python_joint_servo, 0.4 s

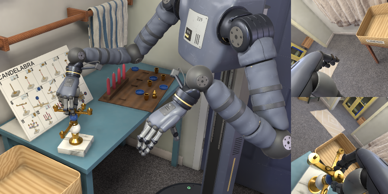R joints 23 26 -19 92 52 -74 -34, 545 -185 188, 1 -1 -100, 60 80 0, 21, tips 15 28 124, 24 64 125, 7 65 126, -10 43 56, -22 42 51. L joints -4 35 5 144 30 -98 25, 387 278 312, 0 0 -100, -100 0 0, 96, tips 15 12 123, 21 -106 124, 4 -106 125, -13 -107 122, -28 -104 102. Torso joints 847. Base. Camera 735 935 882, -36 -79 -49, -91 40 3
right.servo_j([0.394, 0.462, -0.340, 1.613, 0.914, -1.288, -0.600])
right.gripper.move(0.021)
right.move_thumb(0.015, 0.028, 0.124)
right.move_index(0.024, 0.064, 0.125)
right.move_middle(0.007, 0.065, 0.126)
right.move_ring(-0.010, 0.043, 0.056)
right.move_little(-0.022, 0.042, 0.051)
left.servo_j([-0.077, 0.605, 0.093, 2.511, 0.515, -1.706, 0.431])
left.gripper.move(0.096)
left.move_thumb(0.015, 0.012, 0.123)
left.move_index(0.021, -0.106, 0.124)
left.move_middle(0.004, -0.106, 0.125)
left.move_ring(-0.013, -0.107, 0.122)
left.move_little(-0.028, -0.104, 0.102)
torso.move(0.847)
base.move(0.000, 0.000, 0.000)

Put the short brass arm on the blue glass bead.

right.servo_j([0.386, 0.460, -0.342, 1.606, 0.912, -1.275, -0.608])
right.gripper.move(0.007)
right.move_thumb(0.018, 0.051, 0.116)
right.move_index(0.022, 0.051, 0.121)
right.move_middle(0.006, 0.053, 0.121)
right.move_little(-0.021, 0.042, 0.051)
left.servo_j([-0.079, 0.605, 0.095, 2.512, 0.515, -1.705, 0.431])
